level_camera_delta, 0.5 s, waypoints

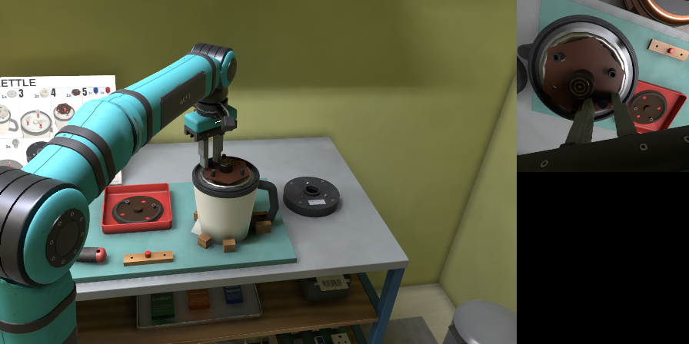R -69 598 967, 0 100 0, -75 0 -66, 25. Base. Camera 811, 4 54 84, 100 -7 0

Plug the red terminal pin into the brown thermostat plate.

R486464485500503500500
